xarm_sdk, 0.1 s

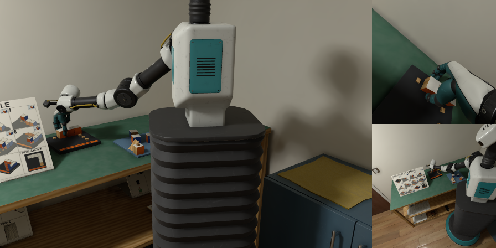R 557 -572 46, -1 0 -100, 57 -82 0, 44, tips 15 17 124, 24 76 126, 6 76 125, -10 42 58, -22 41 53. Base. Camera 158 1110 639, -11 -94 -32, -99 11 1
arm.set_servo_cartesian([556.8, -571.8, 46.4, -179.7, 0.3, 35.0])
arm.set_gripper_position(391)
arm.move_thumb(15.1, 16.7, 124.4)
arm.move_index(23.9, 76.0, 125.6)
arm.move_middle(6.3, 75.7, 125.3)
arm.move_ring(-10.2, 41.7, 57.7)
arm.move_little(-21.7, 41.1, 52.5)
base.move(0.0, 0.0, 0.0)

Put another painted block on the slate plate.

arm.set_servo_cartesian([556.8, -571.7, 47.6, -179.8, 0.3, 35.0])
arm.set_gripper_position(403)
arm.move_thumb(15.2, 15.8, 124.4)
arm.move_index(23.9, 77.7, 125.6)
arm.move_middle(6.3, 77.4, 125.2)
arm.move_ring(-10.3, 41.0, 63.1)
arm.move_little(-21.8, 40.3, 55.4)
